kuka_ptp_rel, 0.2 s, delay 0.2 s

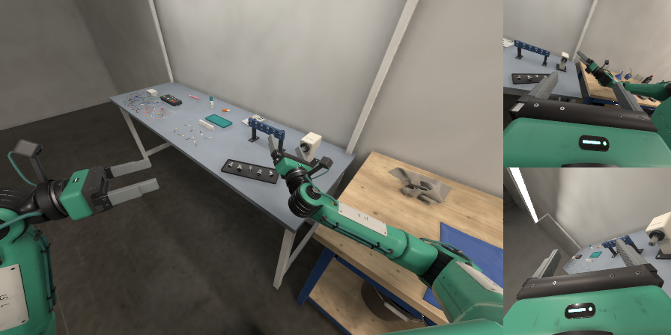R joints 36 40 -52 125 -36 -62 -74, 637 -176 299, 98 3 17, 11 -85 -52, 110. L joints 16 28 12 141 -91 71 0, 443 174 384, 44 -89 -7, -86 -45 26, 110. Torso joints 698. Camera 138 -9 647, 75 -8 -66, -11 -99 0

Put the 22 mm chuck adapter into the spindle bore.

R: PTP_REL {A1 1.79, A2 -0.02, A3 -5.54, A4 -0.33, A5 2.28, A6 -7.38, A7 -2.10}
L: PTP_REL {A1 0.08, A2 0.03, A3 0.00, A4 0.00, A5 0.01, A6 0.01, A7 0.08}
